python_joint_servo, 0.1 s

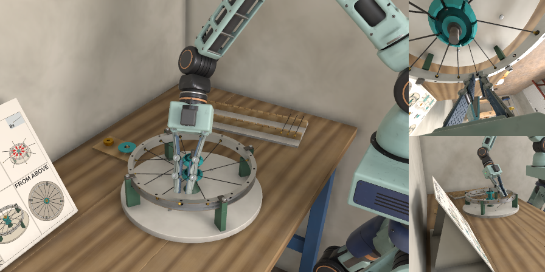R joints -4 42 9 106 42 49 -134, 435 251 115, -23 56 -80, -92 -38 0, 13. Torso joints 358. Base. Camera -19 967 752, 42 -75 -51, -86 -51 3
arm.servo_j([-0.070, 0.739, 0.164, 1.852, 0.731, 0.847, -2.336])
arm.gripper.move(0.013)
torso.move(0.358)
base.move(0.000, 0.000, 0.000)

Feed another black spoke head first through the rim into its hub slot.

arm.servo_j([-0.042, 0.807, 0.164, 1.833, 0.746, 0.832, -2.397])
arm.gripper.move(0.012)
